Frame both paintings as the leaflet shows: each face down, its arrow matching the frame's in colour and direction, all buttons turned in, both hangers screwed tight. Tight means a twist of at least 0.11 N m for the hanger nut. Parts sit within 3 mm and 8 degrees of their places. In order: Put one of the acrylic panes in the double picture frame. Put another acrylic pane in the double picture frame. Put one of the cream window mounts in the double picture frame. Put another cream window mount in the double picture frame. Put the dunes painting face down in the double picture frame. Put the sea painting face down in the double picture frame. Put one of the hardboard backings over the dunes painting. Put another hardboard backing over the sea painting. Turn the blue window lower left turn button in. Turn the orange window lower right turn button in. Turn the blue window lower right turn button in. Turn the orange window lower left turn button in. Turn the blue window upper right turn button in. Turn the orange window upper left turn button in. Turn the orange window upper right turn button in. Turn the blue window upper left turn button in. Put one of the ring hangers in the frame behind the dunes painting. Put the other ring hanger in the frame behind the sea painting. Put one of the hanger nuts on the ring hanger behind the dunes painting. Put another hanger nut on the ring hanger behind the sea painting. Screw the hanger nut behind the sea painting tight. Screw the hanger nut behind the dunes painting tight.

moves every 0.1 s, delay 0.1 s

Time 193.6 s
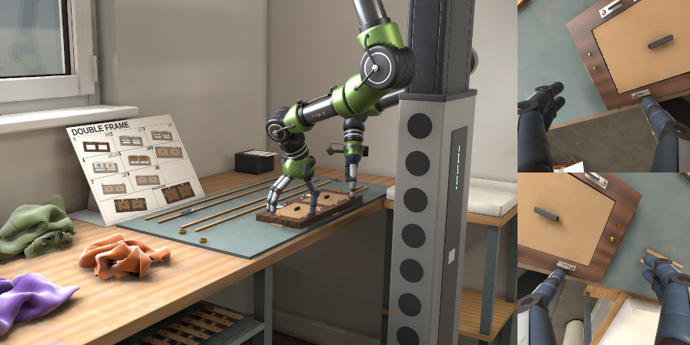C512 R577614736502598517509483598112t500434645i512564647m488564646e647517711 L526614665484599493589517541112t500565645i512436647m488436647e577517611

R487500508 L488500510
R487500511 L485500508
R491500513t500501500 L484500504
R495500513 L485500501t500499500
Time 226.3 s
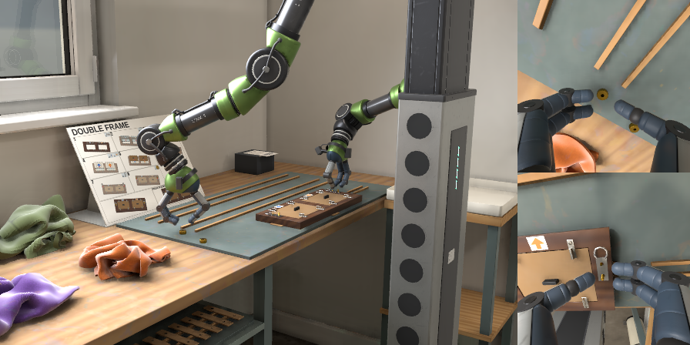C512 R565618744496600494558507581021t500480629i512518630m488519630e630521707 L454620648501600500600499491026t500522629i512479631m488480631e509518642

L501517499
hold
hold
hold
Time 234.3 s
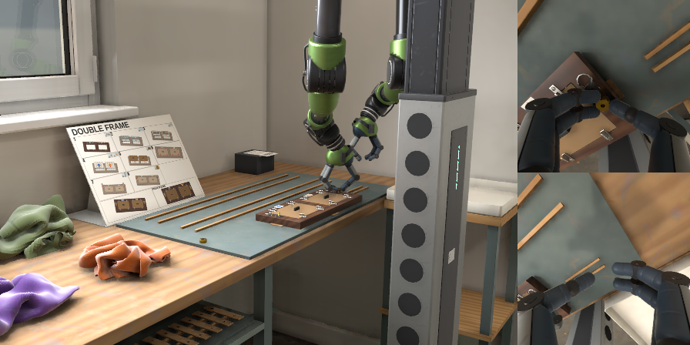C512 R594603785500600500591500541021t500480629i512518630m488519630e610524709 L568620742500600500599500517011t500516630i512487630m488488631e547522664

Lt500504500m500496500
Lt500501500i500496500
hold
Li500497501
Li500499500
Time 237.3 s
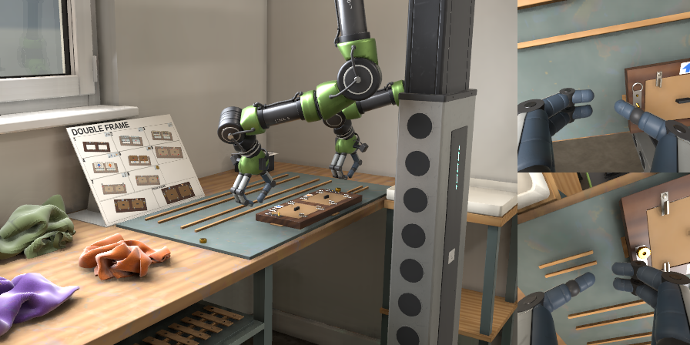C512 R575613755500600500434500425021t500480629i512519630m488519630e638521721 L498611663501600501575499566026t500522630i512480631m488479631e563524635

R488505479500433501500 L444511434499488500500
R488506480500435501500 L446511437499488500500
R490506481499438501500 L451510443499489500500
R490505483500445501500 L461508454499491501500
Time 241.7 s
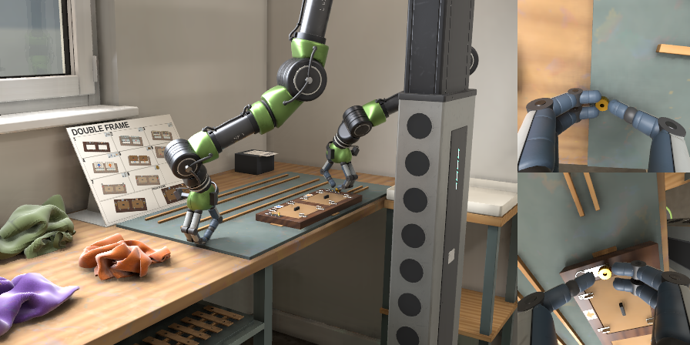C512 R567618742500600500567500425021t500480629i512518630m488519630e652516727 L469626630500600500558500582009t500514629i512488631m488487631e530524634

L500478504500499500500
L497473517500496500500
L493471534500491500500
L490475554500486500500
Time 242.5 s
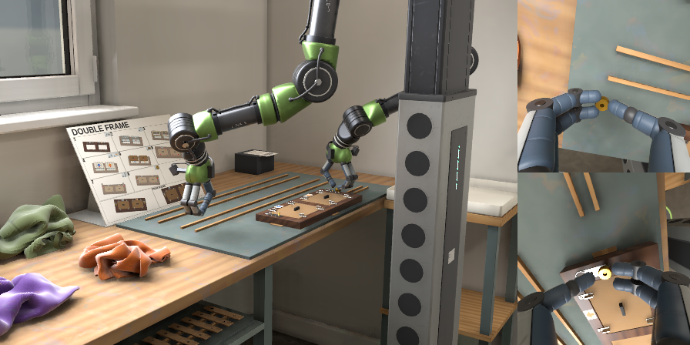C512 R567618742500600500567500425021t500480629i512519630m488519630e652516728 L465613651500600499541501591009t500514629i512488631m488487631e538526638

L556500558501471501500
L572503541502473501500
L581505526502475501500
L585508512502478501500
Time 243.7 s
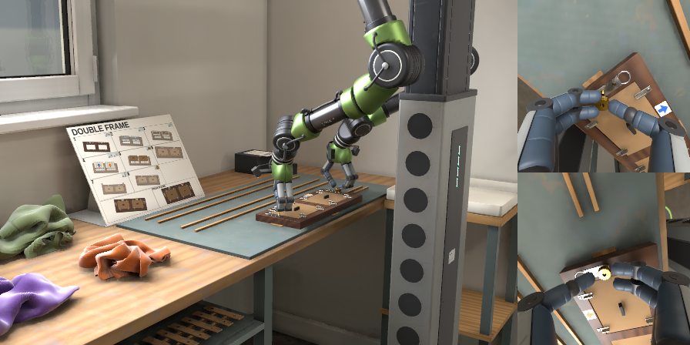C512 R567618742500600500567500425021t500480629i512518630m488519630e652516727 L520617673500600500480500598009t500514629i512488631m488487631e581515612

hold
hold
hold
hold
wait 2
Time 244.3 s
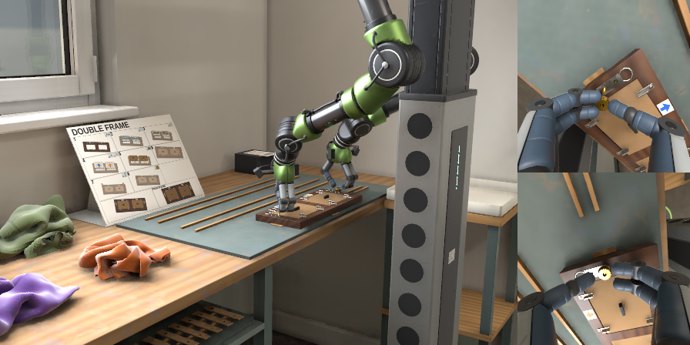C512 R567618742500600500567500425021t500480629i512518630m488519630e652516727 L521618673500600500480500598009t500514629i512488631m488487631e581515611

L499501501
hold
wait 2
L496500499
L493500498
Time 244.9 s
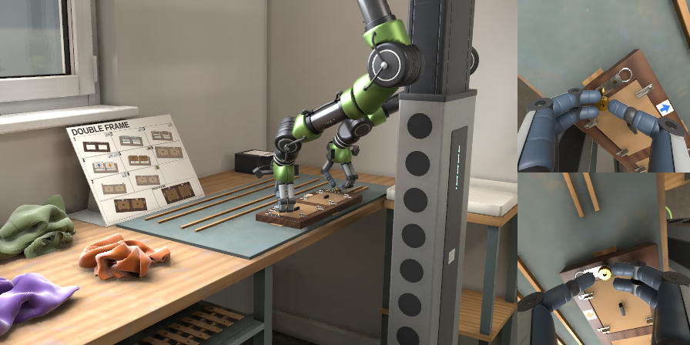C512 R567618742500600500567500425021t500480629i512518630m488519630e652516727 L520618673500600500480500598009t500514629i512488631m488487631e581515611

L491500498
L492500499
hold
L497500500
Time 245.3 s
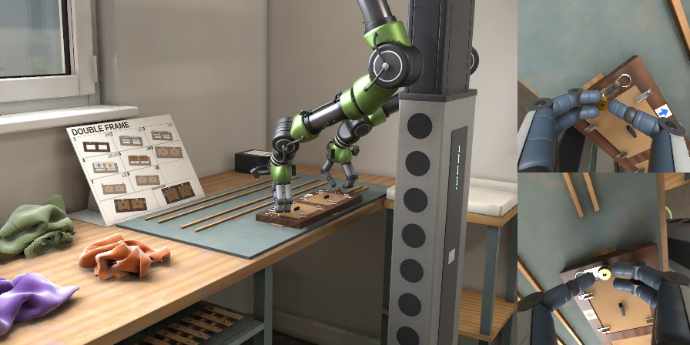C512 R567618742500600500567500425021t500480629i512518630m488519630e652516727 L518618672500600500480500598009t500514629i512488631m488487631e581516614

L498501500
L499502499
L500504499500499500500
L500505500
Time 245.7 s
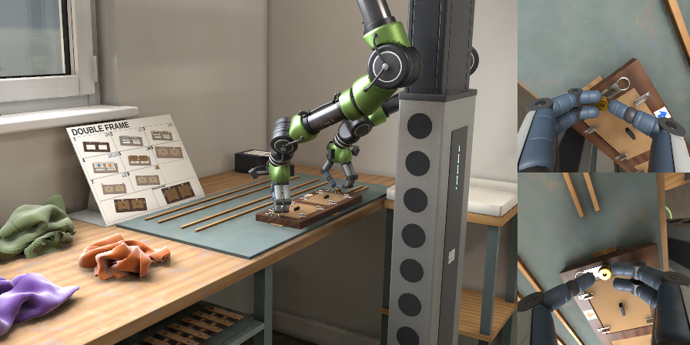C512 R567618742500600500567500425021t500480629i512518630m488519630e652516727 L517618672500600500480500598009t500514629i512488631m488487631e581516615

L500505500
L500505500
Lt500498499m500504498
hold
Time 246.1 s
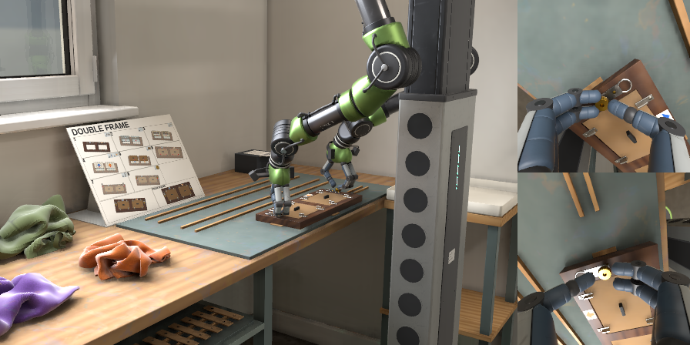C512 R567618742500600500567500425021t500480629i512518630m488519630e652516727 L517620672500600500479500598009t500514629i512488631m488487631e581516615

hold
Li500502500m500503499
Lt500499500i500501500m500501500
Lt500501500i500499500m500499500
Lt500502500i500498500m500498500
Lt500504500i500496500m500496500
Li500496500m500496500
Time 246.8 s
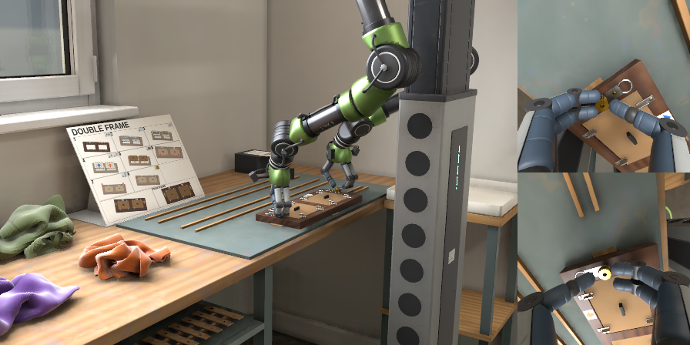C512 R567618742500600500567500425021t500480629i512518630m488519630e652516728 L517620672500600500479500598012t500516629i512487631m488486630e580516615

Li500496500
hold
Lm500499500
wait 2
L500498500
L500495500
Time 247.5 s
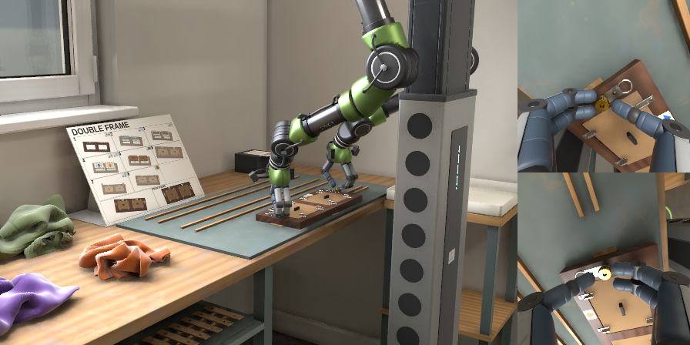C512 R567618742500600500567500425021t500480629i512518630m488519630e652516727 L517620672500600500479500598019t500519629i512482631m488482631e580516616

L500493500
L500493500
hold
hold
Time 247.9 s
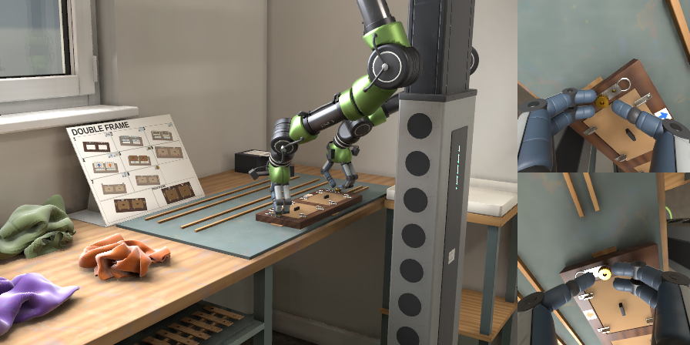C512 R567618742500600500567500425021t500480629i512518630m488519630e652516727 L517618672500600500479500598019t500519629i512482631m488482631e581516615

hold
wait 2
R500502500t500505500i500495500m500495500 L500502500t500495500i500505500m500505500
R500504500 L501504500
R499505500t500505500m500495500 L501505500t500495500i500505500m500505500
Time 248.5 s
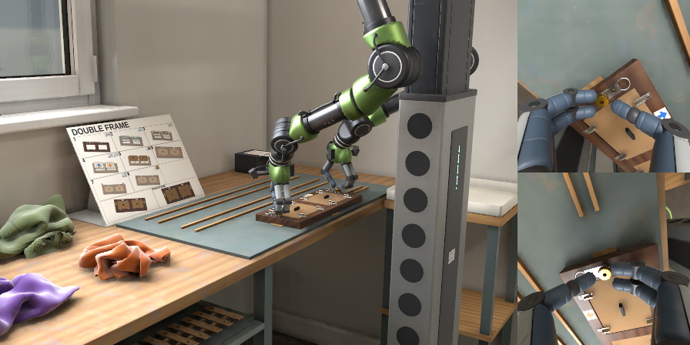C512 R567618742500600500567500425017t500483629i512517630m488517630e652516727 L517618672500600500479500598015t500516629i512484631m488484631e581516615

Rt500505500i500495500m500495500 L501503500500501500500t500495500i500505500m500505500
Rt500505500i500495500m500495500 Lt500495500i500505500m500505500
R500501500500503500500t500499500i500495500m500495500 L500501500500503500500t500498499i500502499m500502499
R500502500500512500500t500502499i500498499m500498499 L500502500500512500500t500493495i500506496m500506496
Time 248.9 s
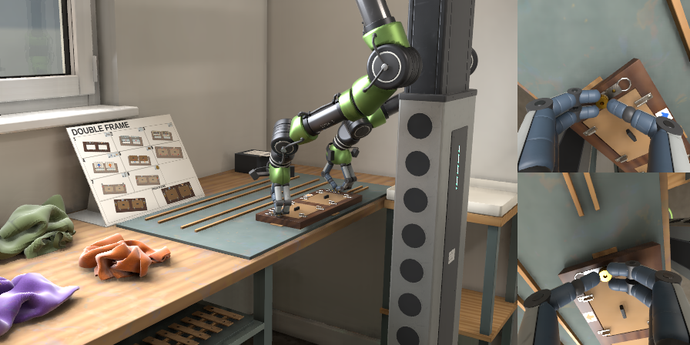C512 R567619742500600500567500425008t500487630i512512631m488513631e651516727 L517619672500600500480500598008t500512630i512487632m488487632e581516615

R500503500500525500500t500508494i500495496m500494496 L501503500500525500500t500488491i500510493m500510493
R500502500500544500500t500514491i500492495m500491494 L501503500500544500500t500487491i500512493m500511493
R500502500500561500500t500514490i500491494m500489493 L501503500500560500500
R500502500500572500500t500510495i500490494m500488493 L500503500500571499500m500511494
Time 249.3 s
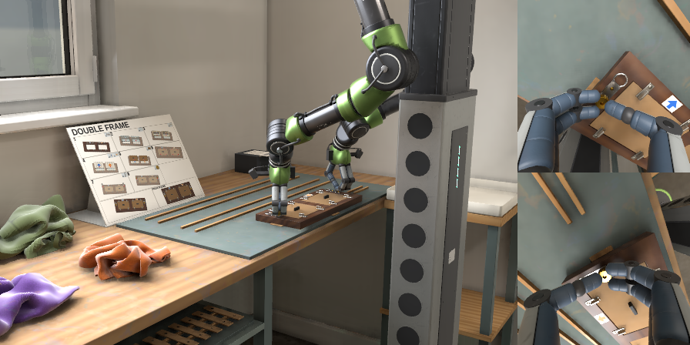C512 R567619742500600500541500409005t500490626i512511630m488512631e648518730 L518619672499600500510501600005t500510627i512487631m488488631e580517618

R500502500500577499500 L500502500500577499500
R500502500500578499500 L500502500500579499500
R500502500500579499500 L500502500500579499500
R500502500500579499500 L500502500500579499500
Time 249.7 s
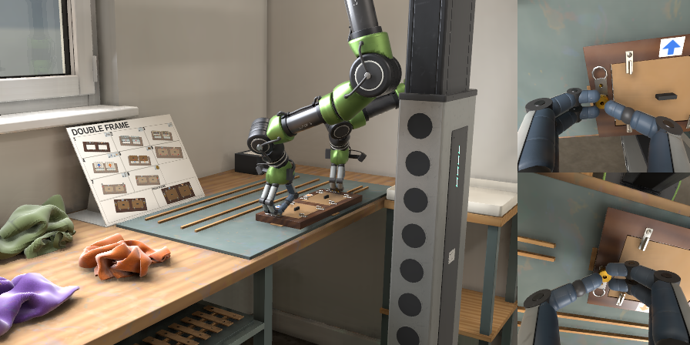C512 R568619742499600499461499408005t500490626i512511630m488513631e638522730 L518619672498600500580501560005t500510626i512487631m488488631e572521624

R500502500500579499500 L500502500499579499500
R500502500500579499500 L499502500499579499500
R500502500499579499500 L499502500499579499500
R500502500499579499500 L499502500499579499500
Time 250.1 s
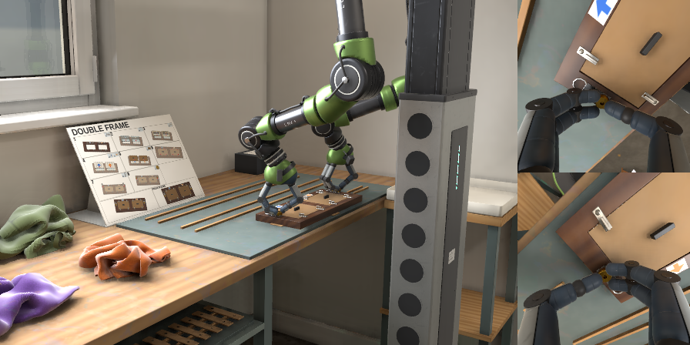C512 R568619742498600501405499470005t500490626i512511630m488513631e628524726 L518619672499600501598502478005t500510626i512487631m488488631e562524626

R500502500499579499500t500509497m500487492 L499502501498579499500
R499502500499579499500 L499502501498579500500
R499502500499579499500 L500502501499579500500
R499502500499580500500 L500502501499579500500
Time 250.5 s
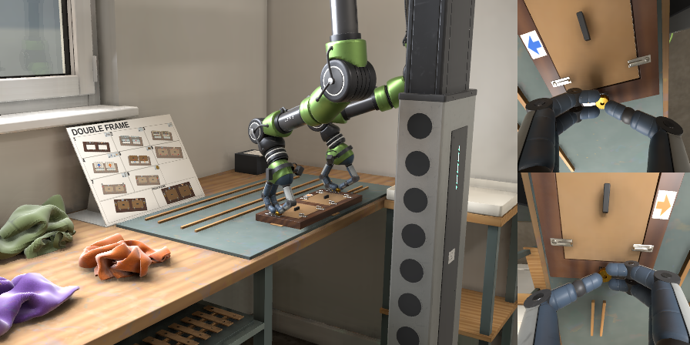C512 R567619742499600501415499553005t500490626i512511630m488513631e624525723 L518619671499600501547501412005t500510626i512487631m488488631e556525626

R499502500499580500500 L500502501499580500500
R499502500499580500500 L500502501499580500500
R499502500499580500500 L500502501499580500500
R499502500500579500500i500489493m500487491 L500502501499580500500
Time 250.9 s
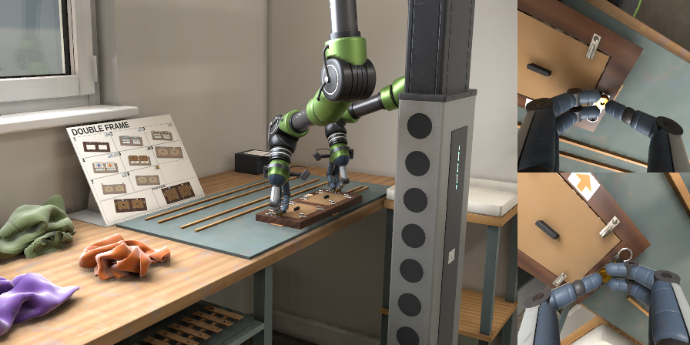C512 R567619742500600500485500599005t500490626i512511630m488513631e627524717 L517619672500600501464501407005t500510626i512487631m488488631e555524619

R499502501500579501500 L500502501499580501500
R500502501500580501500 L500502501500580501500
R500502501500579501500 L501502501500578501500
R500502501500573501500t500508498m500486490 L501502501500572501500
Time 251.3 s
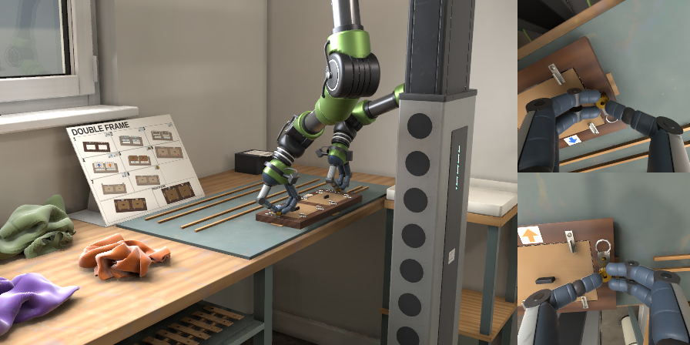C512 R567619742500600501565499576005t500490626i512511630m488513631e634521708 L517619672501600500405501467005t500510626i512487631m488488631e556520608

R500502501500565501500 L501502501500565501500
R501502501500557501500 L501502500500558500500
R501502500500548501500 L501502500500548500500
R501502500500540501500 L501502500501540501500
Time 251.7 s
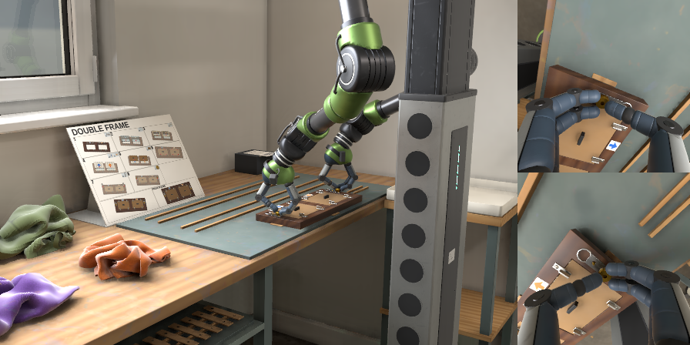C512 R567619742501600500599499515005t500490627i512511630m488513631e644517706 L517619672501600499407501537005t500510626i512487631m488488631e562517601

R500502500500529501500 L500502500501529501500
R500502500500518501500 L500502500501518501500
hold
hold
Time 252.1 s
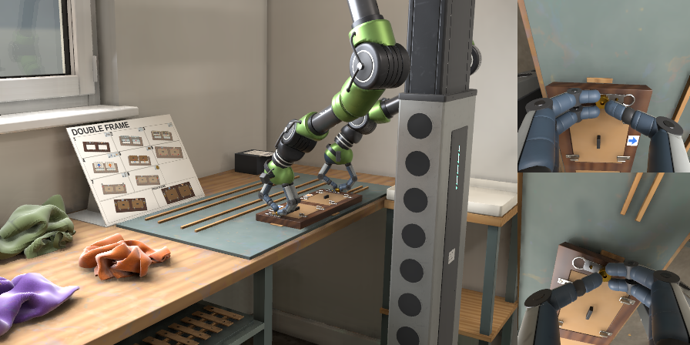C512 R567619742500600500599500484005t500490627i512511630m488513631e650515711 L517619672500600499423501563005t500510626i512487631m488488631e570515602

hold
hold
Rt500507498i500489491m500485489
R500501499t500504499i500494496m500492495 L500501500t500495498i500507497m500506497
R500499499t500501500i500499500m500499500 L500498500t500501500i500501500m500501500
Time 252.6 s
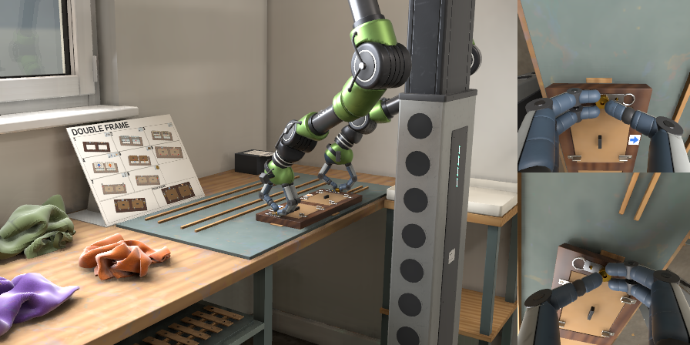C512 R567619742500600500598500482005t500490627i512511630m488513631e650515712 L517619672500600500424500565005t500510626i512487631m488488631e570515602

R500497499500495500500t500498500i500502500m500502500 L500497500500495500500t500502500i500498500m500498500
R500497499500486499500t500497500i500503500m500503500 L500496500500485500500t500503500i500497500m500497500
R500497499500476499500t500495500i500505500m500505500 L500496499500476500500t500504500i500495500m500495500
R500498500500465500500t500495501i500506500m500505500 L499498499500465500500t500505501m500495500
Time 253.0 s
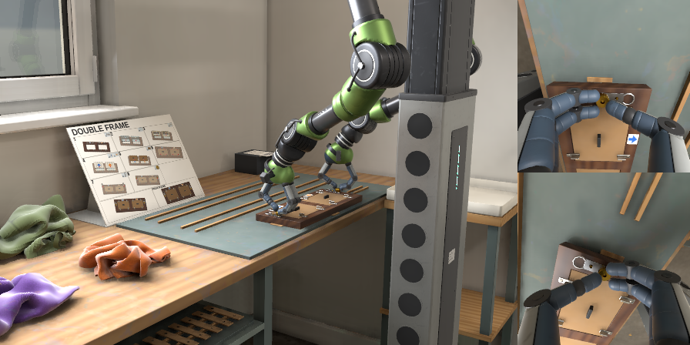C512 R567619742500600500599500487007t500488627i512512631m488514631e650515711 L518619672500600500420501561008t500512626i512486631m488487631e569515601

R498498500499456501500t500495502m500503500 L498499500500456501500t500505502
R497498500499448501500 L498499501500448501500t500504502i500499499
R497499500499438501500t500497501 L498499501500438502500t500503502
R498499500499430501500 L499499501500430501500
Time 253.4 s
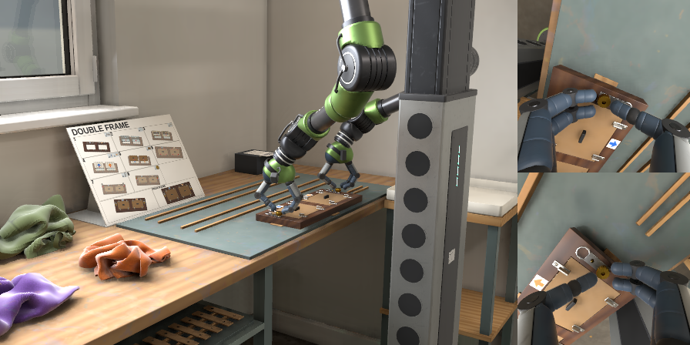C512 R567618742501600501596499530018t500483629i512518631m488518631e643517705 L518618672501600500402501522018t500517628i512482631m488483631e561517600

R500500500499425501500 L500500501499425501500
R501500500499422500500 L500500500499423500500
R501500500499422499500 L501500500499422500500
R502500500499421499500 L502499500499421499500
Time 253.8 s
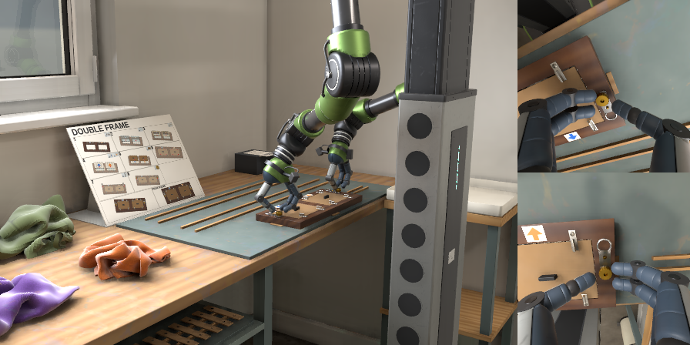C512 R567618742499600501546499589020t500481629i512518631m488518631e634521709 L517618672500600501416500446019t500519629i512482631m488482631e555521609

R502500501500421498500 L502499500499421499500
R502500501500421498500 L501499500499421499500
R501499501500422498500 L501500500499422499500
R501499500500422498500 L501500500500422498500
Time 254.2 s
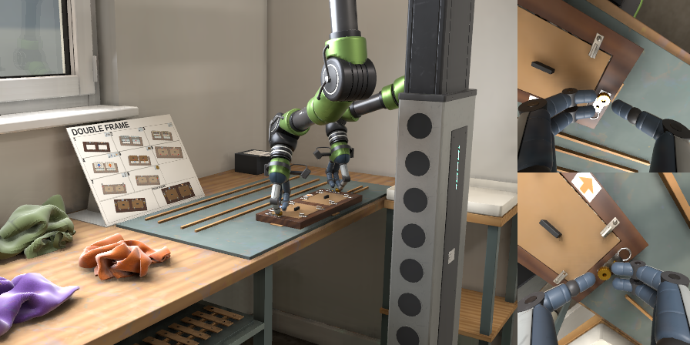C512 R567618742499600501462499593020t500481629i512518631m488518631e627524718 L517618672499600501486501401019t500519629i512482631m488482631e555524620

R501499500500422499500 L502500499500422498500
R501499500500421499500 L501499500500422499500
R501499500500422499500 L502499500500422499500
R501500500501422499500 L501499500500422499500
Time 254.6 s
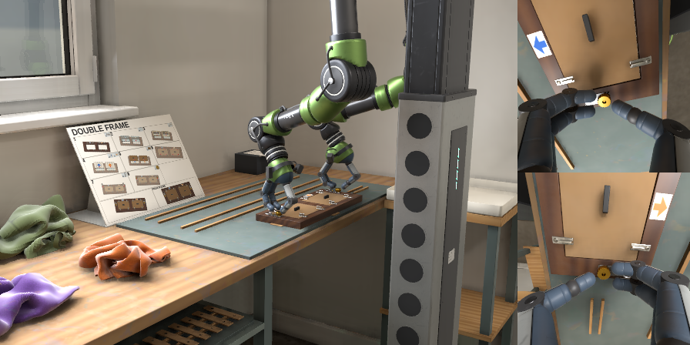C512 R567618742499600500405499532020t500481629i512518631m488518631e625525723 L518618672499600501566501425019t500519629i512482631m488482631e557524626

R501500500501422499500 L501500500500421499500
R501500500501421499500 L501500500500421499500
R500499500501421499500 L501499500500422499500
R501499500501422500500 L501499500500422500500
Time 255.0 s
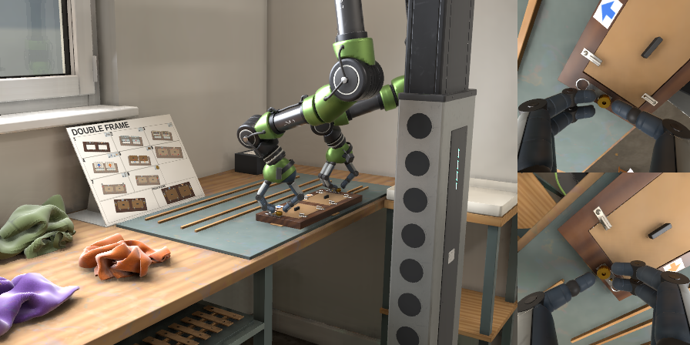C512 R567618742499600500414499448020t500481629i512518631m488518631e629524727 L517618672499600500600501502019t500519629i512482631m488482631e562524626

R500499500500422500500 L501499500500422500500
R501500500500422500500 L501499500501422500500
R500499500500422500500 L501499500501422501500
R501499500501424501500 L500499500501424501500
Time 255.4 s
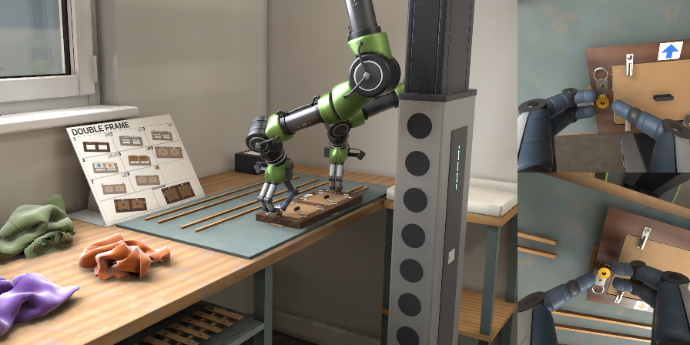C512 R567618742500600499484499401020t500481629i512518631m488518631e639521731 L518618672500600499563501577019t500519629i512482631m488482631e573521624

R501499500501435501500 L500500499501435501500
R500499499501449502500 L499499499501449501500
R499499499500468502500 L499500499501468501500
hold
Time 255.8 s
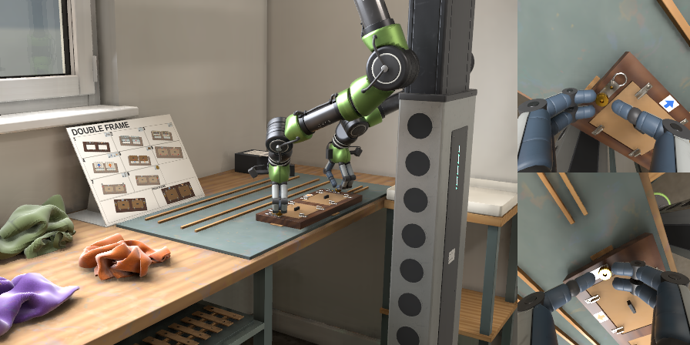C512 R567618742501600500556500417020t500481629i512518631m488518631e650517730 L518618672501600499493501600019t500519629i512482631m488482631e581517617

R499500500500494501500
hold
hold
hold
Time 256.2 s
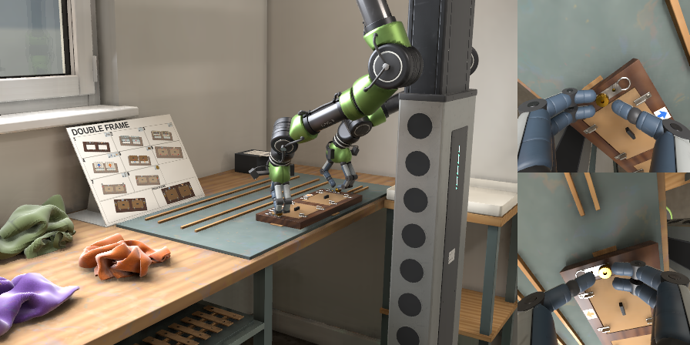C512 R567618742500600500567500426020t500481629i512518631m488518631e652516728 L518618672500600500479500598019t500519629i512482631m488482631e581516615

R501503500t500505500i500495500m500494499 L500502500t500495500i500505500m500505500
R501505501 L500505500
R501505501i500495500 L500505500i500505500m500505500
Rt500505500i500495500m500495500 Lt500495500i500505500m500505500
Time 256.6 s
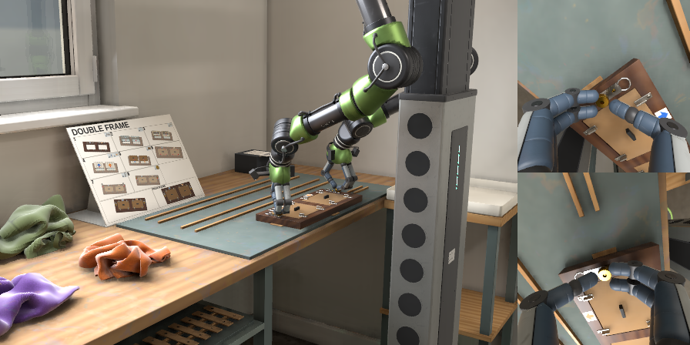C512 R567619742500600500567500426012t500485629i512514631m488514630e651516728 L518619672500600500479500598012t500515629i512486631m488486631e581516615

R500502500500501500500t500505500i500495500m500500501 Lt500495500i500505500m500505500
R500502500500503500500t500499500i500495500 L500502500500503500500t500500499i500501499m500501499
R500502500499512500500t500501500i500499500m500498499 L500502500500512500500t500496497i500505497m500505497
R500503500499525500500t500504498i500498498m500496498 L500503500499525500500t500490492i500509494m500509494
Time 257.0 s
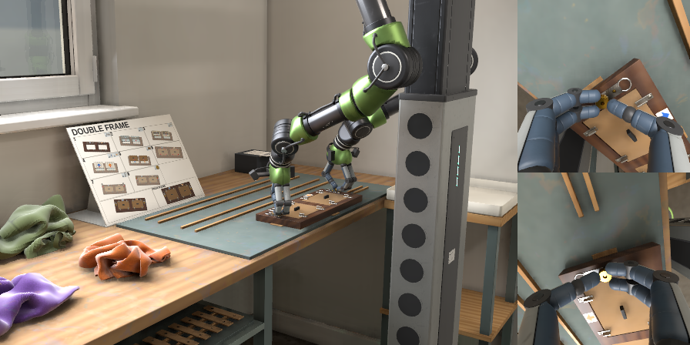C512 R567619743500600500565501424008t500486630i512510631m488514631e651516728 L518619672500600500481500598009t500513629i512487631m488488631e581516615

R500502500499544500500 L500502500499544500500t500487491i500511494m500511494
R500502500500561500500 L500502501500561500500
R500502500500572499500t500504498i500497499m500495498 L500502500500572500500i500512494m500511494
R500502500500577499500 L500502500501577499500
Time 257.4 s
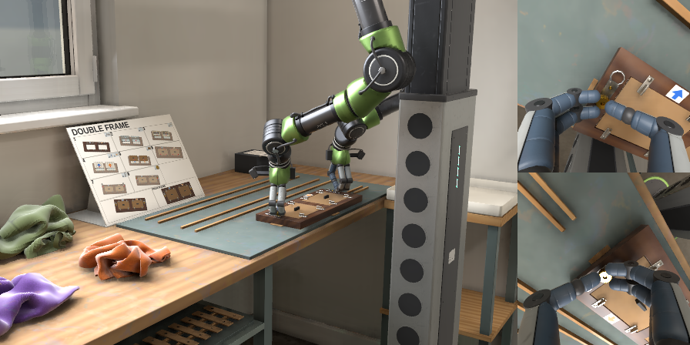C512 R567620743499600499523499403008t500487629i512511630m488514631e647518731 L518619672499600499528501596005t500510626i512487631m488489630e579518620

R500502500500578499500t500505497i500496498m500494497 L500502500500579499500
R500501500500579499500 L500502500500579498500
R500501500500579498500 L500502500499579499500
R500501500500579498500 L500502500499579499500
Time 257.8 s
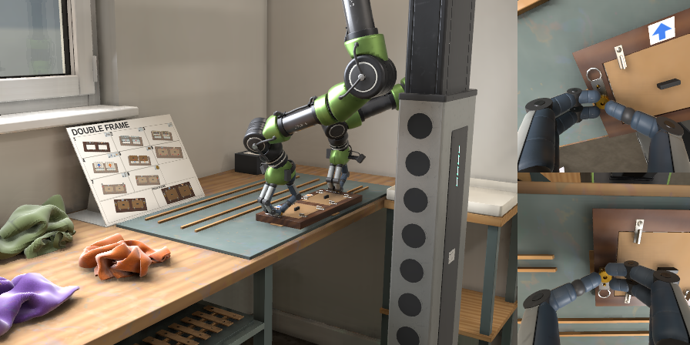C512 R568620742498600499442498419007t500488628i512511630m488514631e635522729 L518619672498600500591501542005t500510626i512487631m488489630e569522625

R500501501500579498500 L500502500499579499500
R500501501500579498500 L500502500499579499500
R500501501499579499500 L500502500499579499500
R500501501499579499500t500503500 L500502500498579499500
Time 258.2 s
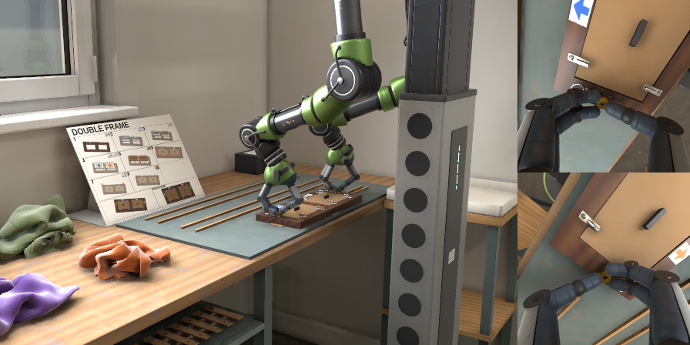C512 R568620742499600500400499491006t500489627i512511630m488514631e627524726 L518619672499600501591502458005t500510626i512487631m488489631e560524626

R500501501499580499500t500501501i500497499m500495498 L500502500498579499500
R500501501499580499500 L500502500498579500500
R500501501499580499500 L500502500499580500500
R500501501499579500500 L500502500499580500500
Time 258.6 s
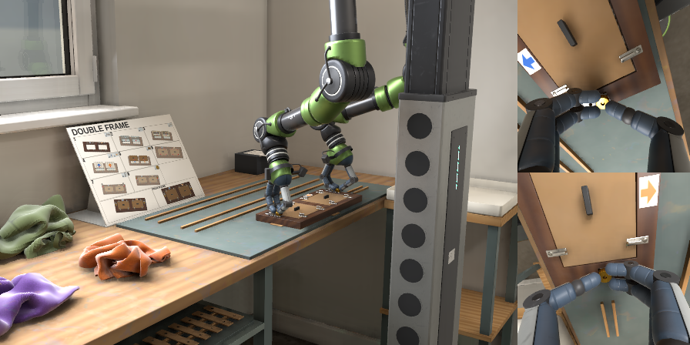C512 R567620742499600501429499570007t500487628i512510630m488513631e624525722 L518619672499600501527501404005t500510626i512487631m488489631e555524625

R501501501499579500500 L500502500499580500500
R501502500499580500500 L500502500499579500500
R501502500499580500500 L500502500499579501500
R501502500499580500500 L500502501499580501500
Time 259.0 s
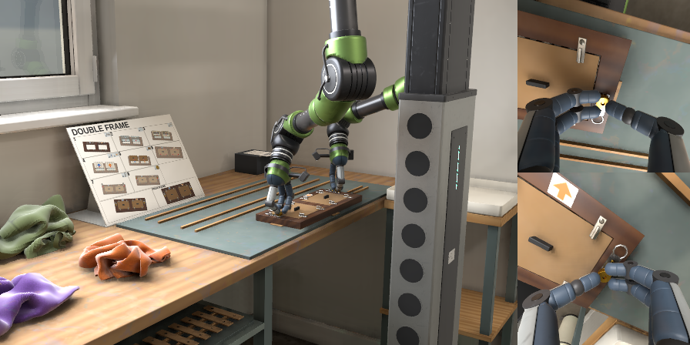C512 R567620742500600501507499600007t500487629i512510630m488513631e628523715 L517619672501600501445501417005t500510626i512487631m488489631e555523617

R501502500500580500500 L500502501499580501500
R501501500500578501500 L500502501499579501500
R501501500500573501500 L500502501500573501500
R501501500500566501500 L500502500500566501500
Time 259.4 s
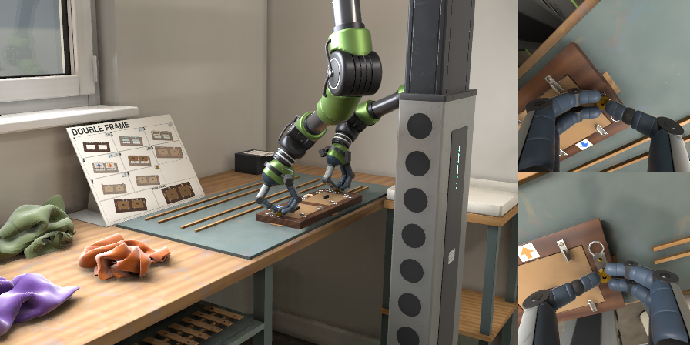C512 R567620742501600501580499560007t500487629i512510631m488513631e636520707 L517620672501600500401501488005t500510626i512487631m488489631e556519606

R501502500500559501500 L501502500500558501500
R501502500500549501500 L501502500500549501500
R501501500500540502500 L500502500501541501500
R500501500500528502500 L500502500501529501500
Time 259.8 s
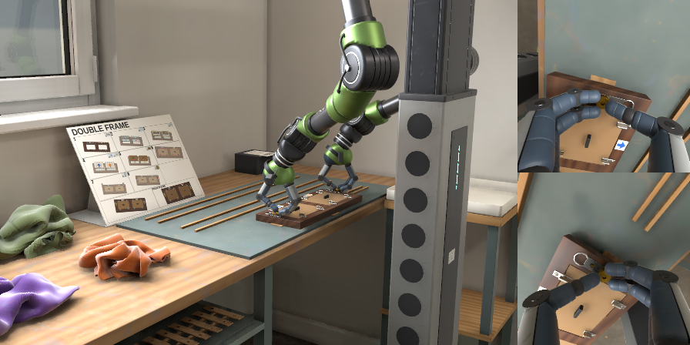C512 R567620742502600500600498502007t500487629i512510630m488513631e646516707 L518619672501600499412501548005t500510626i512487631m488489631e564516600

hold
hold
R500501500500503501500
hold
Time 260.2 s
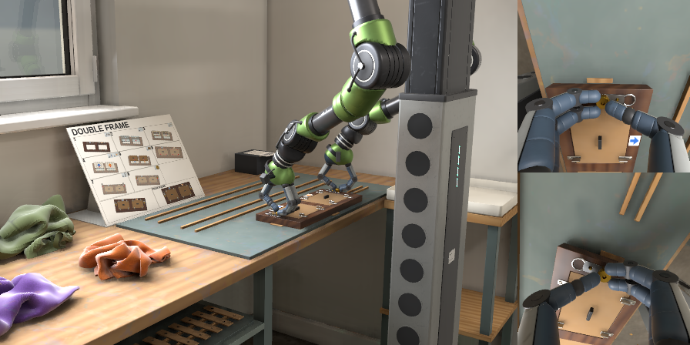C512 R567620742500600500599500483007t500487629i512510631m488513631e650515711 L518619672500600500423500564005t500510626i512487631m488489631e570515602

hold
R500499500t500502500m500497498 L499499500t500491496i500511494m500509494
R500497500500498500500t500501500i500499499m500498499 L499497500500499500500t500496498i500505497m500504497
R500496500500490499500t500499500i500501500m500501500 L500496500500490500500t500501500i500499500m500499500
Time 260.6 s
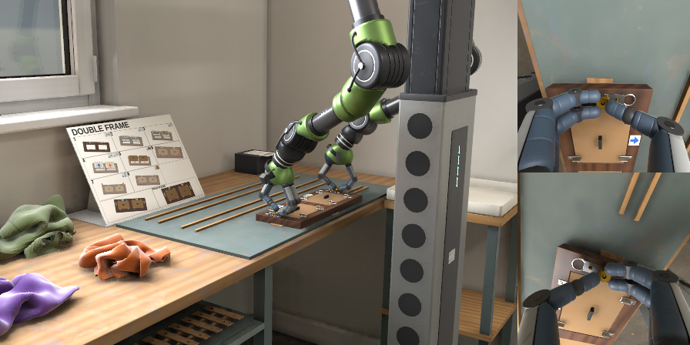C512 R567619742500600500598500482007t500487629i512510631m488513631e650515711 L518619672500600500423500564005t500510626i512487631m488489631e570515602

R500496500500480499500t500498500i500502500m500502500 L500495499500481500500t500502500i500498500m500498500
R500497499500469499500t500497499i500504500m500504500 L500495499500468500500t500503500i500496500m500497500
R499498499500458501500t500496500i500505500m500505500 L499497499500458500500t500505500i500495500m500493500
R498498499500450501500t500496500i500506500 L498499501500449501500t500505502
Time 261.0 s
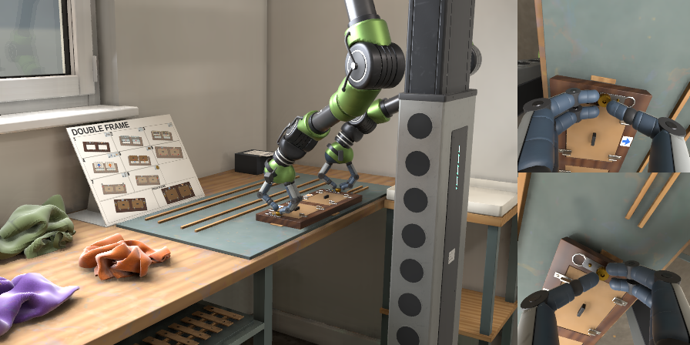C512 R568618742502600500600498505011t500485629i512512630m488515631e648515708 L518618672501600500411501546010t500513626i512485631m488487631e567515600

R498499500499440502500t500497501 L497499501500440501500t500505502
R498499500499432501500i500503500 L498499501500432501500t500503502
R499499501499426501500 L499499501500426501500t500502502
R500500500499423500500 L501500501499423501500
